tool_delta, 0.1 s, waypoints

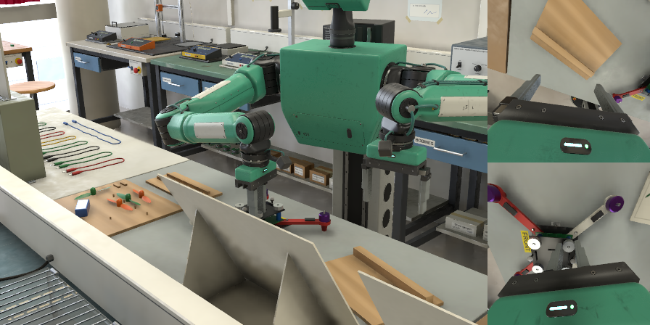R 11 602 1360, 0 100 0, -58 0 -82, 24. L 294 509 1171, 0 100 0, -79 0 61, 110. Base. Camera 680, -1 33 94, 100 4 0

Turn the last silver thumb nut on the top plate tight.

R500500500500500499510 L500500500499500502500 B500500500
